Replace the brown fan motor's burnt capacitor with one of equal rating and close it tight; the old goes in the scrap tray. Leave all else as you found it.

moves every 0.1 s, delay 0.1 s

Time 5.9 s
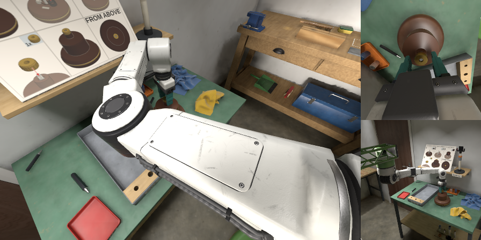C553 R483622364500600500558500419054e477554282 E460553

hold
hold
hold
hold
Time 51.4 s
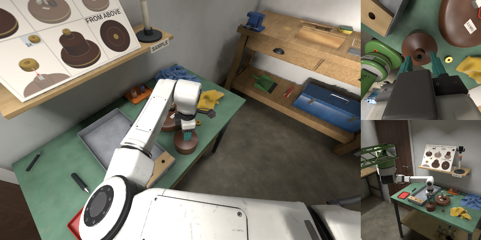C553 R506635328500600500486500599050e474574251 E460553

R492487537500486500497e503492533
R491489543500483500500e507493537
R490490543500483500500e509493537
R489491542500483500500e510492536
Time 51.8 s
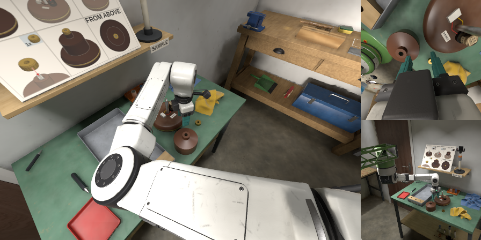C553 R503629344500600500466501594050e476571263 E460553

R488492540501482500500e510491533
R486492538501482501500
R483492535501482501500
R481493531501483501500
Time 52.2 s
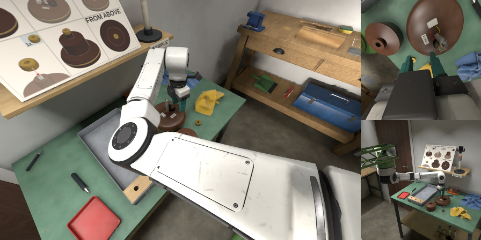C553 R498626358500600499446501584047e480567278 E460553

R479495526501484500500
R483501518500487500500
R488506511500492501500
R494506505501496501500
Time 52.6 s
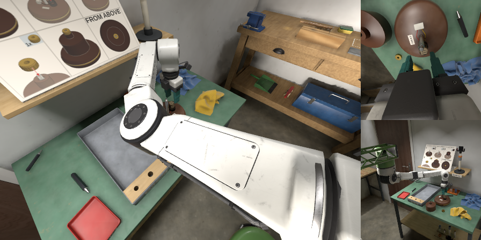C553 R490625370501600499427501569047e484564287 E460553

hold
hold
hold
hold
R500509500
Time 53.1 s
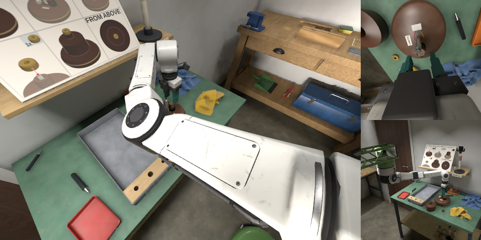C553 R489626371500600500426500567047e485564288 E460553

R500518500e503504501
R500523499
R499522499
R499519499
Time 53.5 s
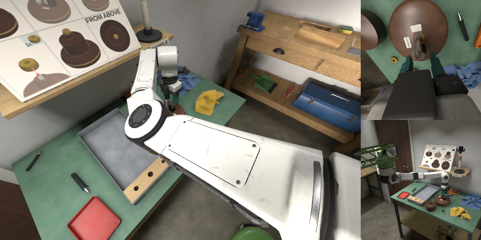C553 R489631371500600500426500567047e486566288 E460553

R500514500
R500507500
hold
hold
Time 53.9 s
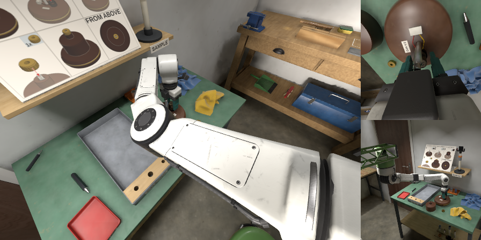C553 R489639370500600500426500567047e488569288 E460553

R500499500500500500469
hold
hold
hold
hold
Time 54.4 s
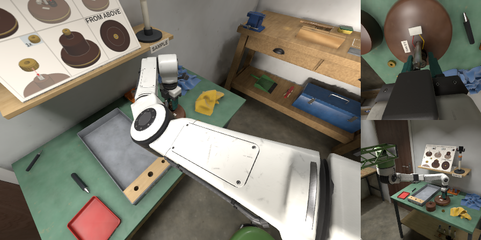C553 R489639370500600500426500567034e488569288 E460553

R500500500
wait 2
R500494500
R501488500500501500500
R504481497500503500500
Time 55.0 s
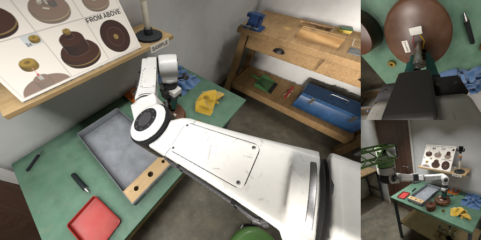C553 R489638370500600500426500567027e488569288 E460553

R508481492500506500500
R513486484500512500500
R515492476499517500500e487501480
R510497468499519500500e485503473
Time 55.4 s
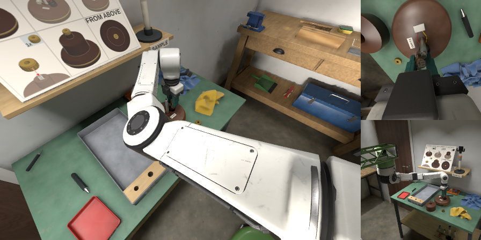C553 R492631367500600501433499574027e484567284 E460553

R502498462499520499500e483504466
R493499455500519499500e482504458
R486499450500519500500
R480500448499518500500
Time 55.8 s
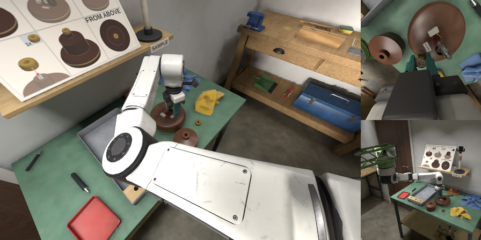C553 R493630352500600501456499590027e477569270 E460553

R476501448499517499500
R473501449499515499500e488496448
R472501450499514500500e490493449
R471502451499514500500e494493450
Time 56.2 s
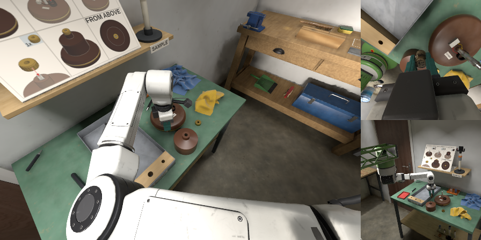C553 R484630330500600501479499598027e471569248 E460553

R470502451500514500500e498494450
R469502451500513500500e500493451
R470503452499513500500e502492454
R470504452499513500500e505492457
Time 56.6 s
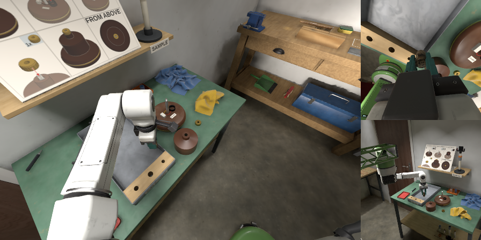C553 R473631312500600501497499600027e470566227 E460553

R469505452500513500500e507492458
R469506453500512500500e508492461
R469506453499512500500e509492464
R468506454499512500500e511494467
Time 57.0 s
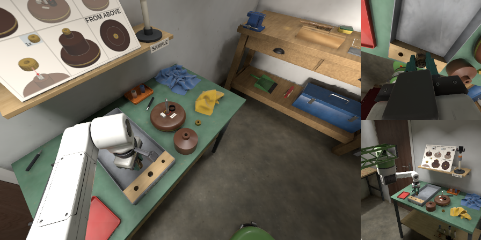C553 R460633292500600500516500599027e473563209 E460553

R468508454500512500500e511494470
R468509453500512500500e511494473
R468509453500512500500e511495476
R469510454500511500500e510497480
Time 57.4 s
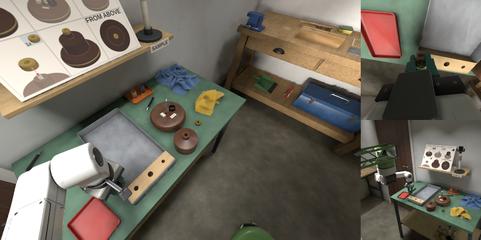C553 R445637270500600500535500594027e477560196 E460553

R470512456500511501500e509499484
R473513460500510501500e507500488
R477512467500509500500
R484510478500506500500
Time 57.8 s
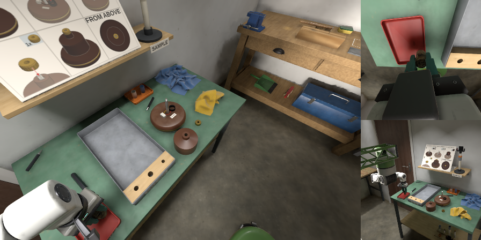C553 R432642252500600500549500587027e481560189 E460553

R492508488500503501500
R497505495
hold
hold
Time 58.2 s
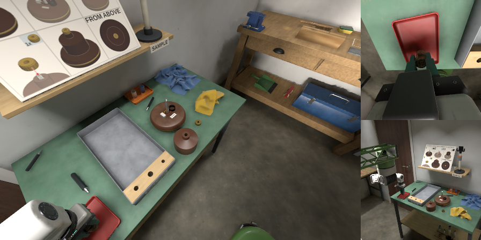C553 R427645245499600500554500584027e482561188 E460553

hold
hold
R500508500
R500517500
R501518500
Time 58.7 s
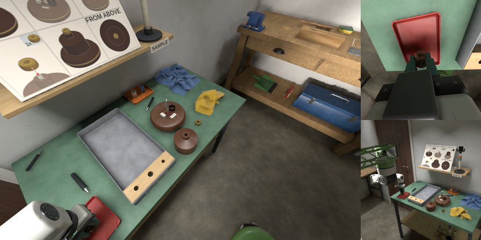C553 R427648245500600500554500584027e482562189 E460553

R500512500500501500500
R500506500
hold
hold
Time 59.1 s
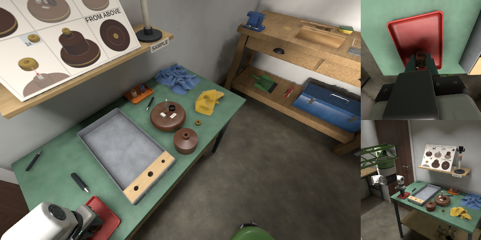C553 R427652245500600500555500584027e483565190 E460553

hold
R500500500500500500519
hold
hold
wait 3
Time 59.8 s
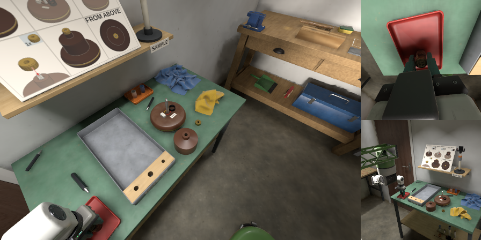C553 R427652245500600500555500584036e483565190 E460553

hold
hold
R501493500500501500500
R501482500500504500500
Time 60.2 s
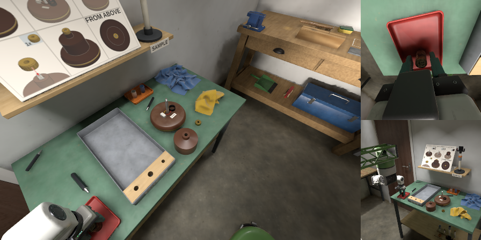C553 R427652245500600500555500583046e483565190 E460553

R499471501500507500500e496481494
R498463504500509500500e493476495
R495463510500511500500
R491469520500511500500
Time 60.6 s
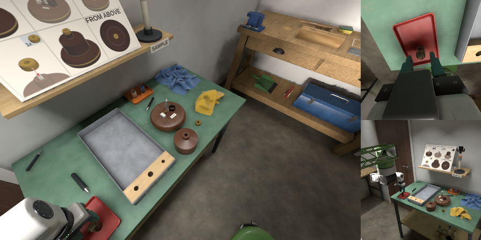C553 R427642246499600500562500578046e481559188 E460553

R489477526500510499500
R490485523500507500500
R494492515500504500500
R497497507500502500500
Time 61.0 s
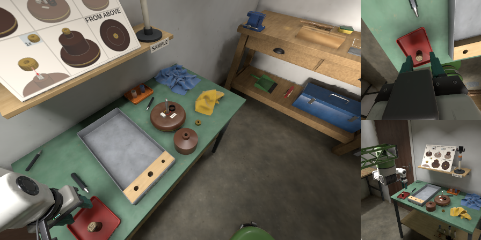C553 R423631256500600500573500568046e476553194 E460553

hold
hold
hold
B502498500
B506490500
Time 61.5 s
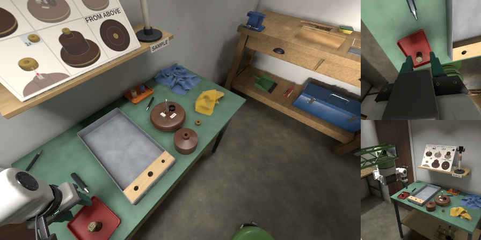C553 R422631257500600500574500568046e475553195 E460553

B513480500
B519470500
B524462500
B529456500
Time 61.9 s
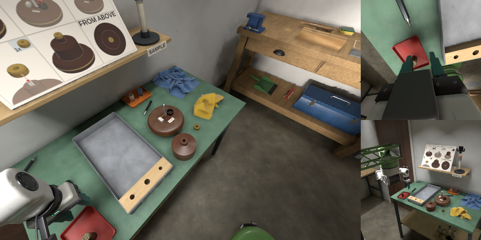C553 R422631257500600500574500568046e475553196 E460553

B533451500
B534448500
B534447500
B533449500
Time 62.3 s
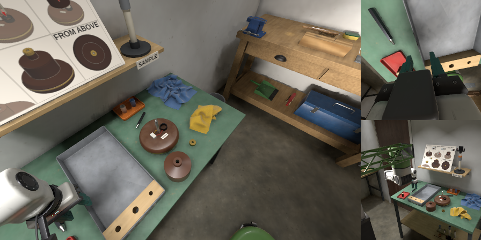C553 R422631257500600500574500568046e475553195 E460553

B530454500
B526460500
B521468500
B515477500
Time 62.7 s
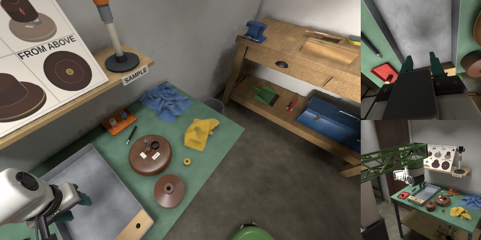C553 R422631257500600500574500568046e475553195 E460553

B508488500
hold
hold
hold
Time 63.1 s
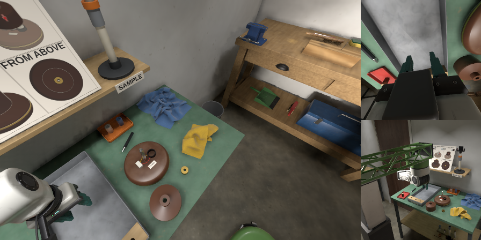C553 R422631257500600500574500568046e475553196 E460553

hold
hold
R499501511 B500500500
R498504523501500501500
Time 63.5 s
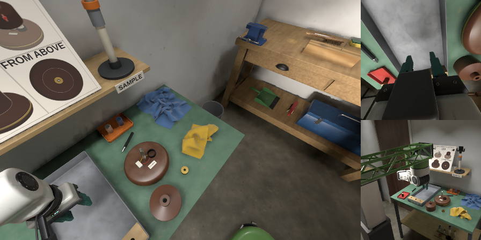C553 R422631257500600500574500568046e475553195 E460553

R497507537503501503500
R495510544505502505500
R495512550507503507500e494511524
R495513552510503509500e497513520
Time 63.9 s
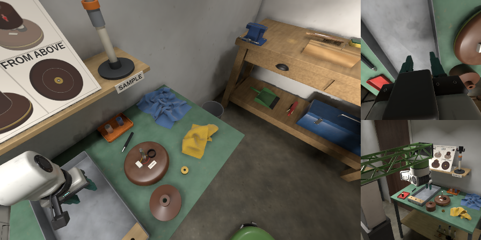C553 R421633268497600503574500567046e472556204 E460553

R495513551512503511500e501516515
R495513550514504511500e503519513
R496512549514504511500
R496512548514504512500
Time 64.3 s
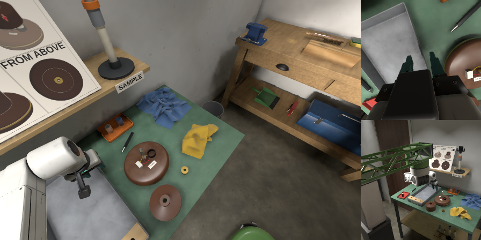C553 R419639289485597518577500563046e472563212 E460553

R496511549515504512500
R496509549515504511500
R495505551514504510500e504517524
R495501553512505509500e502512529
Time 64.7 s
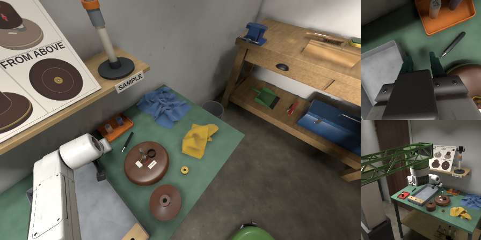C553 R417644312471587541581500558046e474572219 E460553

R493495551509505507500e499506533
R493492545506505504500e498502534
R493494534504503502500e498499529
R494499523502502501500
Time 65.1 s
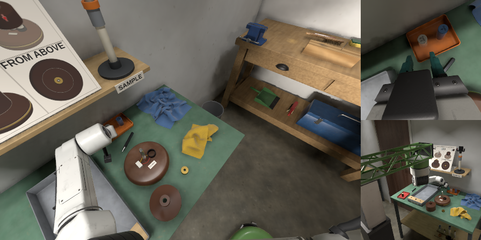C553 R415643333467578554585500552046e474575233 E460553

R496500511
R498499504
hold
hold
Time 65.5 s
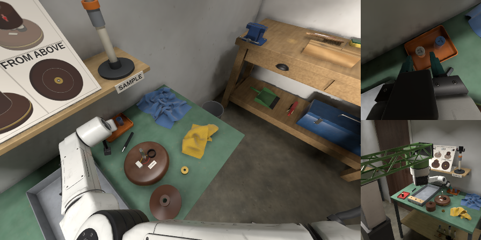C553 R413643340468577556586500550046e474575239 E460553

hold
R497506504
R494512509
R493516513
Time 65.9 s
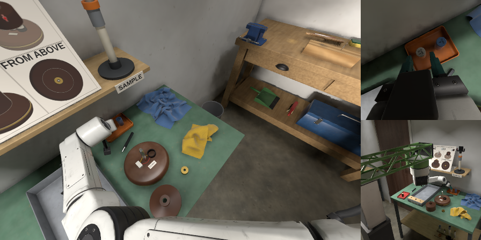C553 R412645341467576556586500551046e474575240 E460553

R492515513
R494513511
R495510508
hold
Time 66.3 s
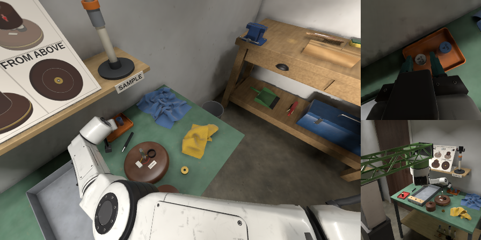C553 R410650345468577556586500550046e477578251 E460553

hold
hold
R500500500500500500469
hold
hold
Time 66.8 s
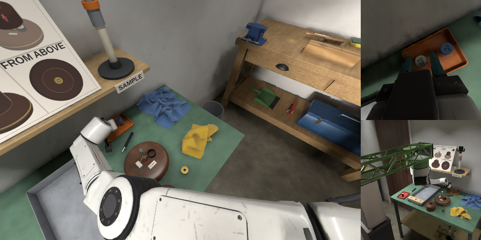C553 R409652346468576556586500551046e478579254 E460553

hold
hold
hold
hold
hold
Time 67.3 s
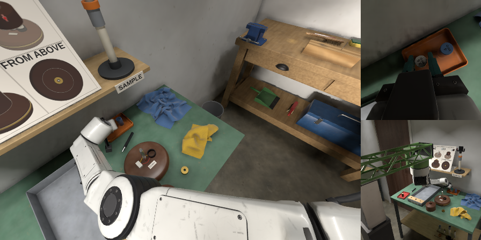C553 R409652346468577556586500551031e478579254 E460553

hold
hold
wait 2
R501489498
R503480496
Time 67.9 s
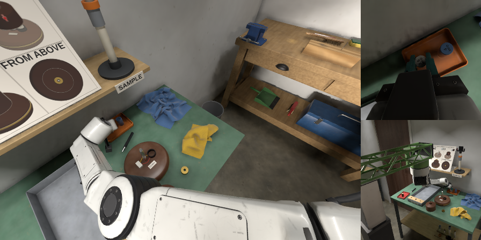C553 R409652346468577556586500550026e478579254 E460553

R503480494
R505488495500499500500
R511493496500497500500
R519496497500494500500
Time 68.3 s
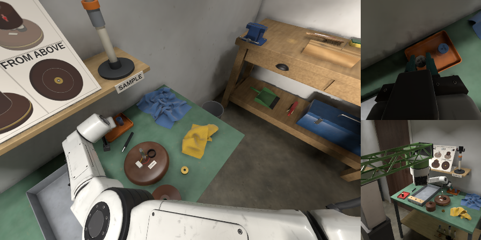C553 R410645344467576555586500551026e475576247 E460553

R530499497499490499500e499501481
R537501497499487499500e504509483
R542502497500484500500
R543502497500482500500
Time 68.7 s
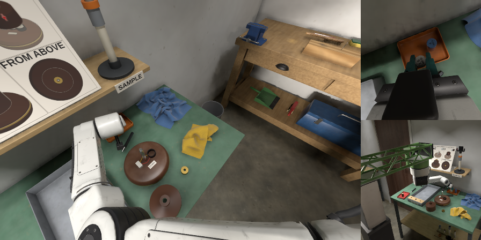C553 R420644343462577551580500560026e475577239 E460553

R543501496500480500500
R542499495500480500500
R539497493499480500500
R536495491499480500500e514516508
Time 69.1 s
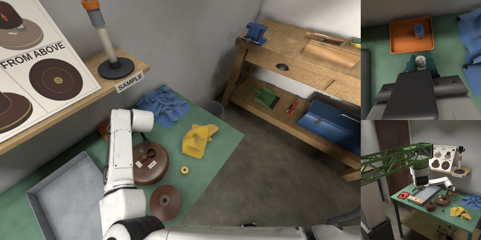C553 R439645341448576539559500580026e481586237 E460553

R533493489500480500500e512514509
R530491487500480500500e511513509
R526490485499480500500e511511510
R523488483499480500500e509509510
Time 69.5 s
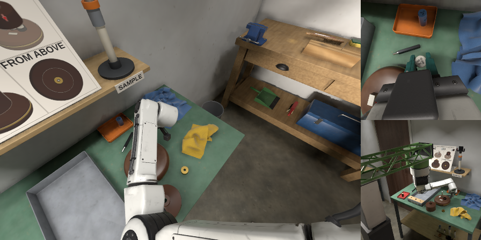C553 R453642337439576523534499594026e486592239 E460553

R520487480499480499500e505505509
R518487479499480499500e502501508
R516487477499480500500e502501507
R514487476499481500500
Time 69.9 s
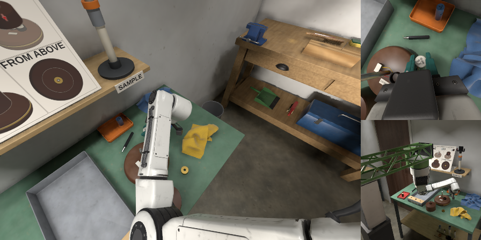C553 R461636329436576505506499600026e489595242 E460553

R511488477499483499500e500500503
R509489479499484499500e476473505
R507491478499485499500e455444510
R505490472499483499500e452431512
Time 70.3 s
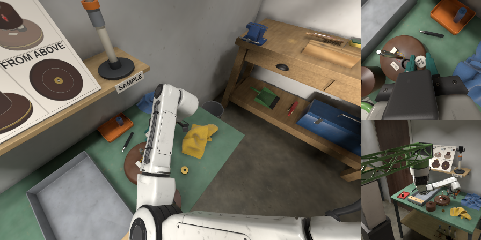C553 R466631319436576489481499598026e486592244 E460553

R504490469499482499500e466442510
R503496474499484499500e482465505
R502502482499488499500e493485502
R502503491e498495501
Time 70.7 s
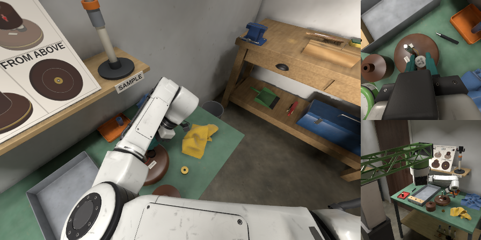C553 R468628308440576474459499591026e471569247 E460553

hold
hold
R499508500500500499500e499497502
R499516499e498494505
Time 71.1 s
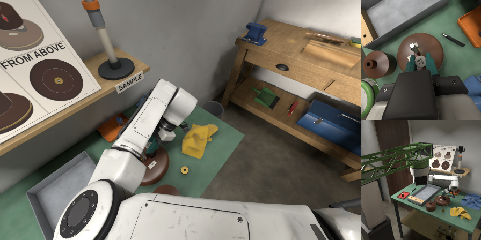C553 R468629306442576471454500589026e471568247 E460553

R499516499e498494506
R499512499e499496505
R500510500e499497504
R500510500e500498505
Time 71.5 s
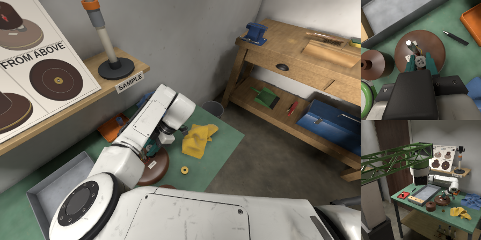C553 R467634306443576471454500589026e470566249 E460553

R500508500e500500503
R500506500e501501502
hold
R501504500
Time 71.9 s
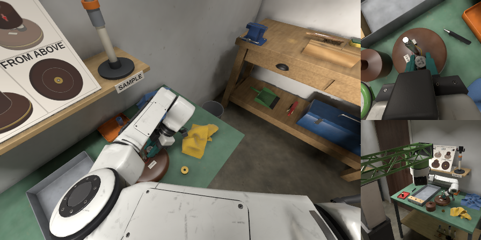C553 R467638306443576471454500589026e470565251 E460553

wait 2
R500502500
R500500500e498494502
R501499500e498494503
Re499497502
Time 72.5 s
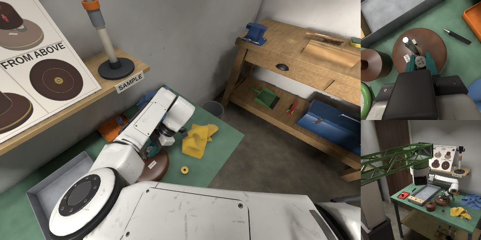C553 R467638306443576471454500589026e470564251 E460553

hold
hold
R501499500500500500520
hold
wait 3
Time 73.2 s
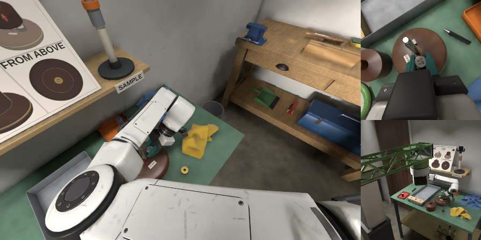C553 R467638306443576471454500589026e469563252 E460553

hold
hold
hold
R500498500
R506491503e498491507
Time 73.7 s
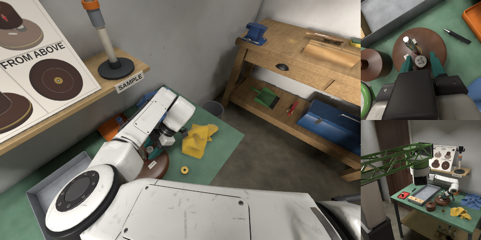C553 R468637306443576471454500589046e469563252 E460553

R512484506e496481515
R515480507500500499500e495475518
R516480504501500498500e496477514
R514485494502502495500e494484494
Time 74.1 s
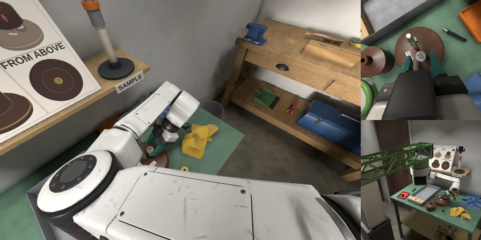C553 R471633307443577471455500589046e468557256 E460553

R512491482504505492503e492490472
R510496471505507488500e491493453
R510499465505508486500e493493442
R509501463506508486500e497493437
